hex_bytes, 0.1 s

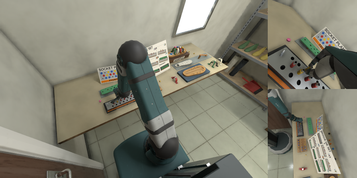R -132 763 509, -1 100 2, -49 -3 87, 1, tips 16 35 124, 17 57 125, 6 45 63. Base. Head -23 52. Camera 1621, 0 79 62, 100 0 0

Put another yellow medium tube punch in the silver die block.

7FD7F8824800800800FFE800800800800800800800800800800800800800800
